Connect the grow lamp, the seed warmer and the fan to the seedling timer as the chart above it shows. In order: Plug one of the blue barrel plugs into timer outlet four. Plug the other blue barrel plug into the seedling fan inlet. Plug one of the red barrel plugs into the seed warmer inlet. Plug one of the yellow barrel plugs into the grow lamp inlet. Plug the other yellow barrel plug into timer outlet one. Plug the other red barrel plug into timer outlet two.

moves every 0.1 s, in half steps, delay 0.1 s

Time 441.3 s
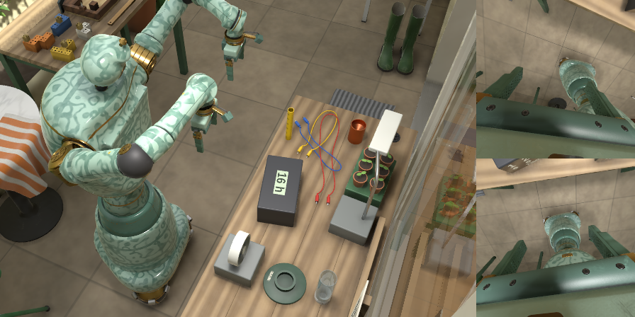C553 R467800498500600501469501405110e427752438 L490808585500600499469500405110e445764641

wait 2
Re500498500 Le500496500
R498502500e500494498 L498502500e500490502
Re500490498 Le500486502
Re500486498 Le500482502
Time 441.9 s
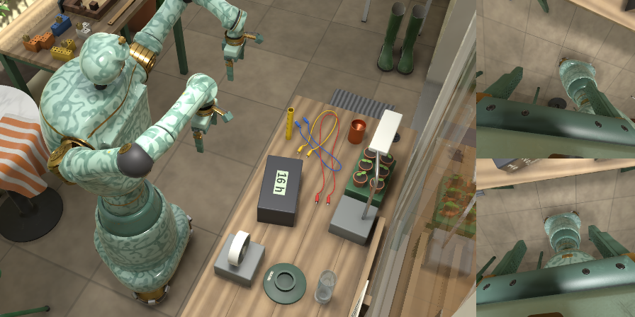C553 R467800498500600501469501405110e427750438 L490809585500600500469500405110e445762641

Re502484498 Le500480502
Re502484498 Le499476504
Re502482498 Le500474502
Re500480498 Le500472502
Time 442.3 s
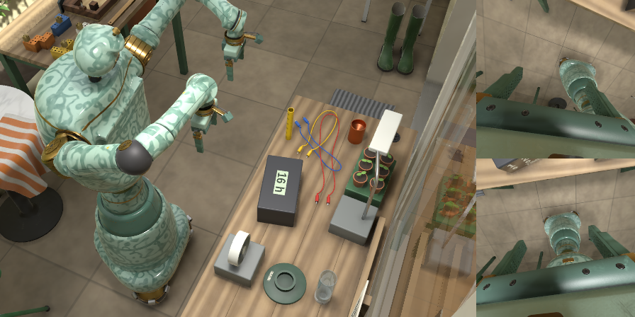C553 R467800498500600501469501405110e427748438 L490809585500600499469499405110e445758642

Re500480500 Le500472502
Re500482500 Le500472502
Re500484500 Le500474502
R498498502e500486500 L498498500e500478502
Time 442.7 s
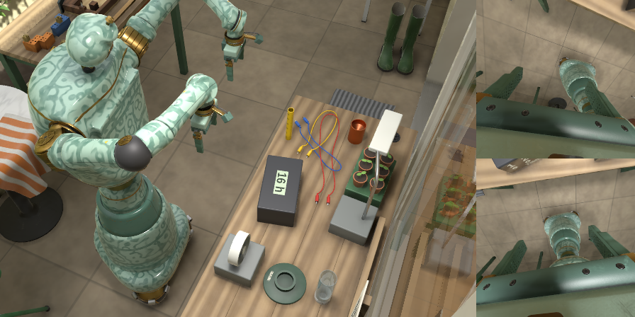C553 R467800498500600501469501405110e427742438 L490809585500600499469500405110e445751642

Re500488500 Le500482502
R498496500e500490500 L498496500e500486502
Re500494500 Le500490502
L500498500
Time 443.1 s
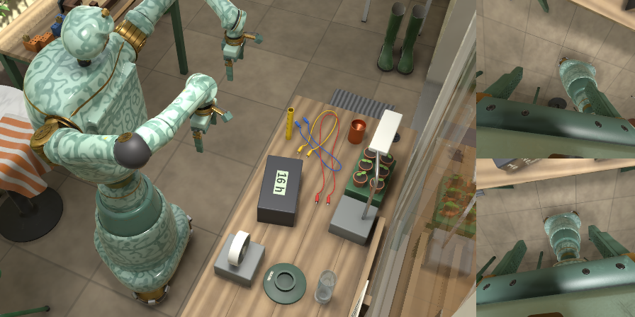C553 R467800498500600501469501405110e427741438 L490808585500600499469500405110e445748642

hold
R500498500
hold
hold
R484492487
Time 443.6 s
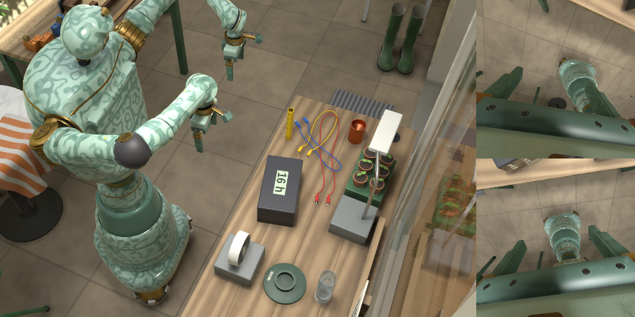C553 R467800498500600501469501405110e427740438 L490808585500600499469499405110e445748642

R469484472
R451474456
R438470443
R432466438
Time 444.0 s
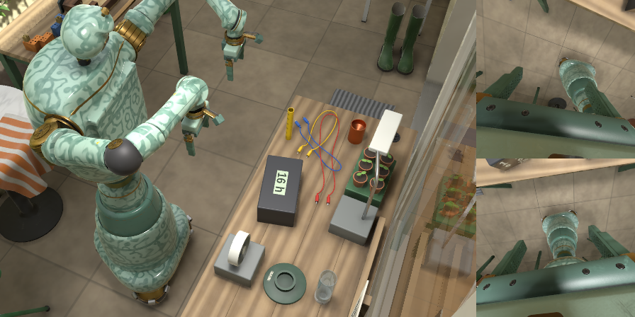C553 R458796489500600501469501405110e420737428 L490808585500600499469499405110e445748642

R431464436
R431464436
R431466436
R431466436
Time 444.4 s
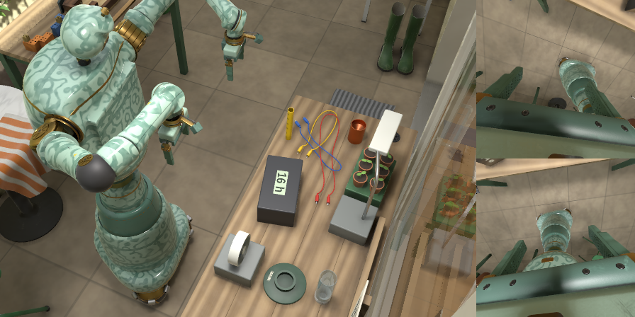C553 R445789477501600501469501405110e409735417 L490808585500600499469499405110e445748642

R429466436
R430466438
R436468441498500502500
R452474454
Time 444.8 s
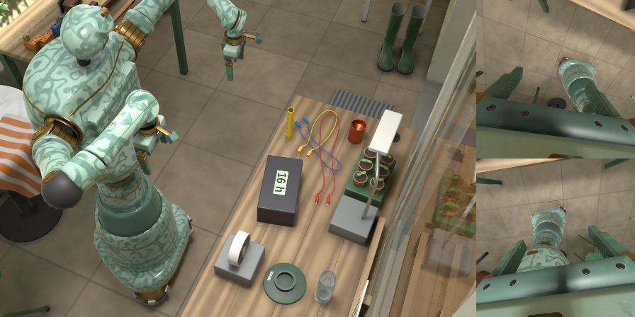C553 R431783464501600501469501405110e392734405 L490808585500600499469499405110e445748642

R467482469
R483490484
hold
hold
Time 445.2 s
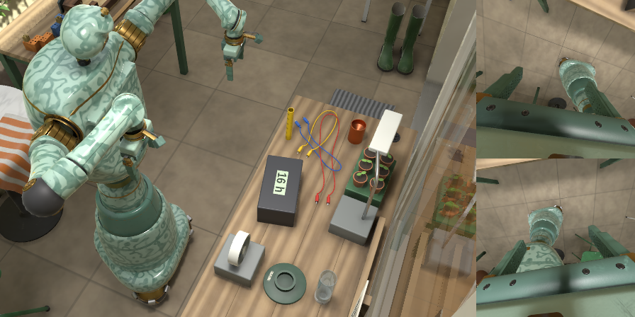C553 R425780458501600500469500405110e382735401 L490808585500600499469499405110e445748642

hold
B501499499
B503498498
B507496495
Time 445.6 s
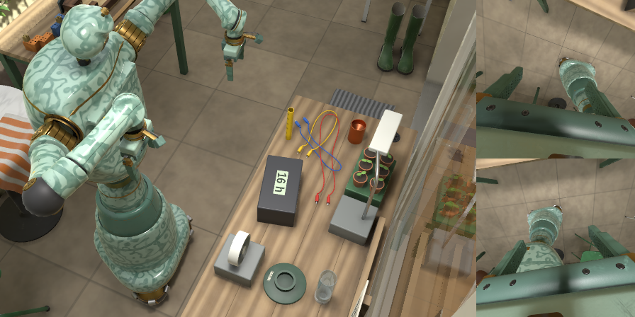C553 R425779458500600500469500405110e382735401 L490808585500600499469499405110e445747642

B510493492
B514490490
B517488488
B520486485
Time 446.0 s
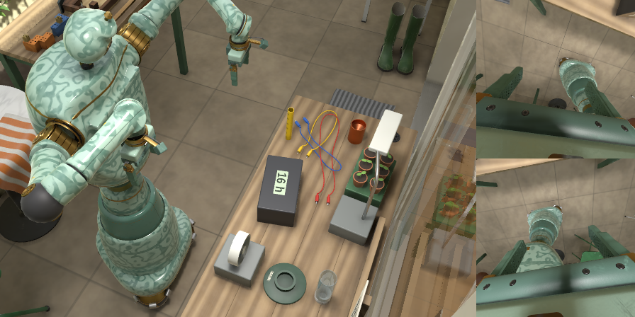C553 R427779452500600500467500406110e382735397 L495808577500600499466499406110e451747636

B523484483
B525482481
B527481480
B528480479
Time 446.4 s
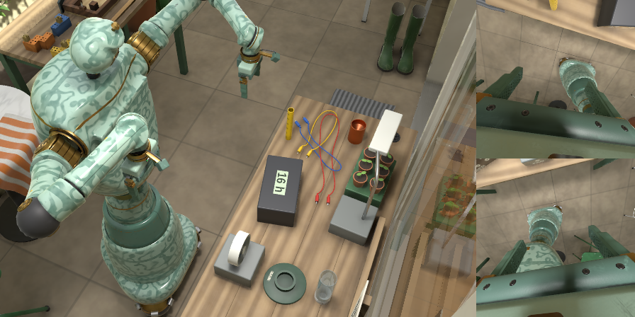C553 R430779437500600500461500408110e383735384 L506808558500600499461499408110e466747618

B530479478
B530479477
B530478477
B531478477
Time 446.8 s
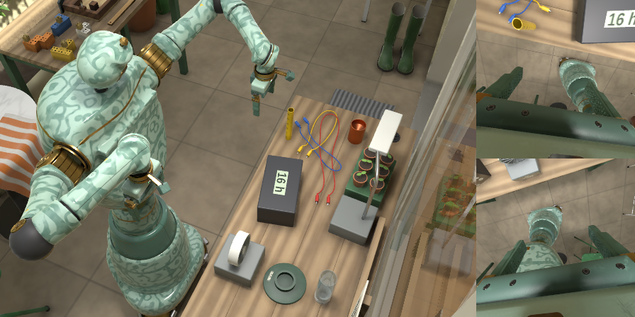C553 R433779422500600500456500410110e382735374 L516808539500600499455499410110e478747604

B531479478
B529479478
B527481479
B526482481
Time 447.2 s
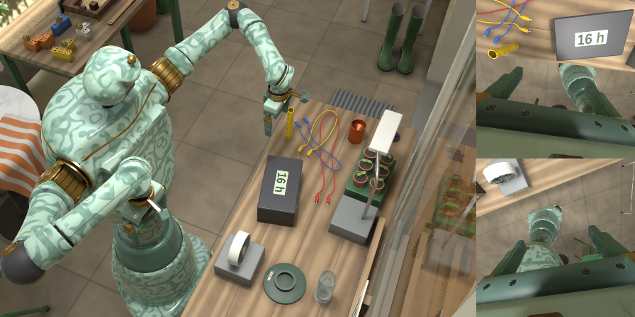C553 R435780406500600500450500413110e381735360 L525809516500600500450500414110e492747584

B524483483
B520485484
B518488486
B515490489
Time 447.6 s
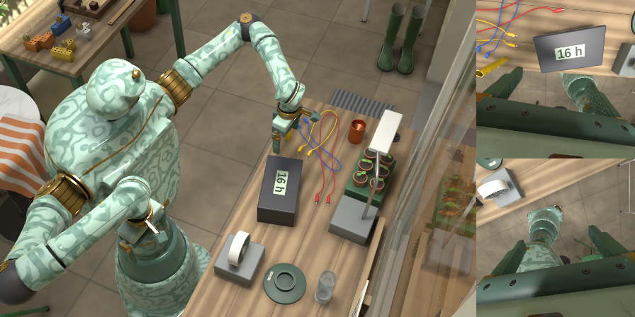C553 R435780393500600500446500416110e379735350 L531808498500600500445500416110e502747567

B511492492
B508495494
B504497497
hold
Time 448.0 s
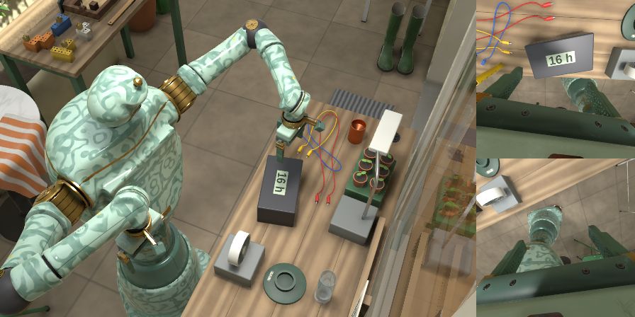C553 R435780387500600500444500417110e378735345 L534808490500600500443500418110e507747558

hold
hold
hold
hold
